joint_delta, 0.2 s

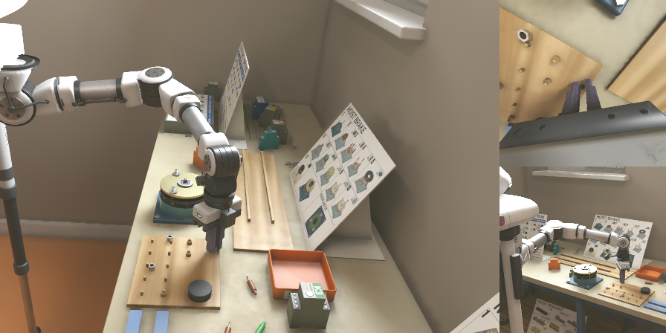R joints -9 101 102 79 77 81 -19, 760 -296 25, 0 0 -100, 76 65 0, 12. Torso joints 609. Base. Camera 692 -1167 684, 13 88 -45, 99 -9 11

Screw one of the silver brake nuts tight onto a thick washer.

R500500500500500500500495 B500500500
